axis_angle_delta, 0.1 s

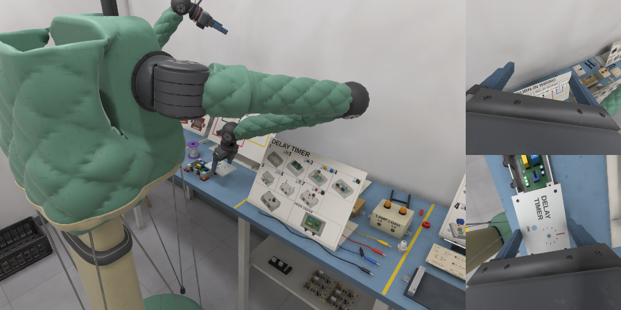R 503 53 94, 3 34 -94, 100 -8 0, 89. L 728 245 656, 74 -45 -51, -56 -82 -9, 110. Base. Camera -373 -815 840, 65 59 -49, 67 -74 -1

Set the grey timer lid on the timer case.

right position: 0.0 0.0 0.1; rotation: -0.01 0.00 1.00 3.1; gripper: 7.9
left position: 0.0 -0.1 0.0; rotation: 0.69 -0.69 -0.20 0.1
base: 0.0 0.0 0.0
